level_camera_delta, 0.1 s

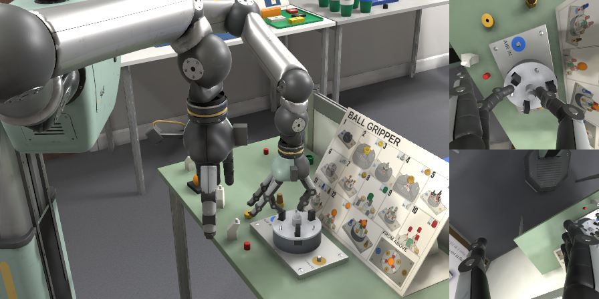R -41 502 791, 0 100 0, 5 0 100, 126, tips 0 -75 145, 23 74 147, 0 74 147, -23 74 147. L 123 793 1208, -1 100 0, 100 1 7, 35, tips 0 28 145, 23 -92 138, 0 -25 147, -23 -92 138. Base. Camera 897, -2 46 89, 100 4 0

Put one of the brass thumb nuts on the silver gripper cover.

R500499501i500500500 L460511544501489500501t500499500i500491492m500499500r500491492 B500500500
